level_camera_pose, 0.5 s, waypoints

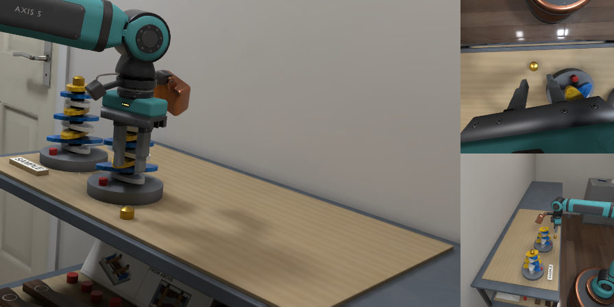R -145 308 1142, -1 100 1, -86 -1 51, 38. Base. Camera 417, 3 23 97, 99 -11 0
R464577535499600501414499551038 B500500500

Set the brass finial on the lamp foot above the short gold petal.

R465600533500600500416500554038
